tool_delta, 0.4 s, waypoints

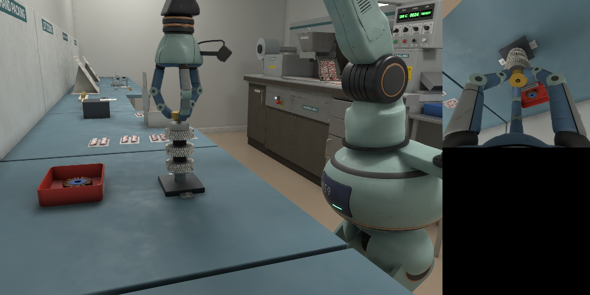R -82 106 675, 0 100 0, -64 0 -77, 24, tips 0 -17 146, 19 11 146, -17 11 146. Base. Camera 264, 0 26 97, 100 -2 0

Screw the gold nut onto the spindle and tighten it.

R503500502500500601485t501514494i478490488m518490490 B500500500
